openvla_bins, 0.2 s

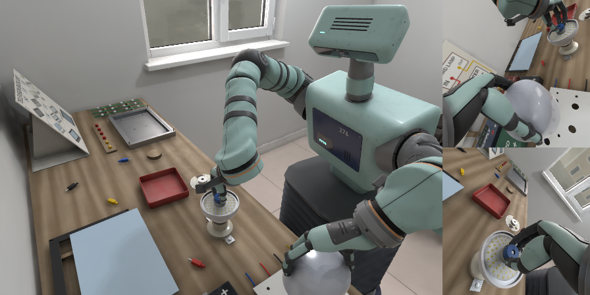R -5 124 669, 0 84 55, -26 -53 81, 18, tips 10 23 104, 19 54 105, 4 55 105. L 158 194 433, 0 84 54, 100 1 -2, 81, tips 14 13 102, 18 -89 104, 4 -89 106. Base. Camera 591, 0 -84 -54

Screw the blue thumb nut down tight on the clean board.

128 128 128 127 148 142 12 129 127 128 128 128 128 128 128 128 128 128 128 128 128 128 236 128 128 128 128 128 128 128 128 128 128 128 128
